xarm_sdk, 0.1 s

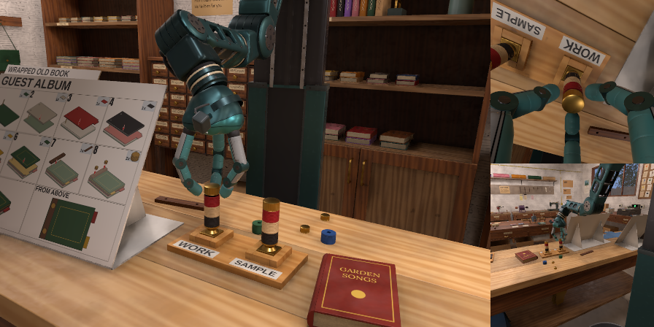R 525 -10 109, 0 -2 -100, -35 -94 2, 34, tips 0 -25 152, 22 13 152, -21 12 152. Base. Camera 1108 205 320, -93 -26 -27, -27 96 3
arm.set_servo_cartesian([524.8, -10.4, 108.6, 179.1, -0.2, -20.6])
arm.set_gripper_position(195)
arm.move_thumb(0.0, -25.5, 152.3)
arm.move_index(22.4, 12.9, 151.9)
arm.move_middle(-21.1, 12.2, 152.2)
base.move(0.0, 0.0, 0.0)

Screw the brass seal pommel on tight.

arm.set_servo_cartesian([525.5, -10.8, 109.2, 179.2, -0.1, 6.2])
arm.set_gripper_position(200)
arm.move_thumb(0.0, -25.8, 152.2)
arm.move_index(22.4, 13.1, 151.8)
arm.move_middle(-21.0, 11.6, 152.0)
base.move(0.2, 0.0, 0.0)
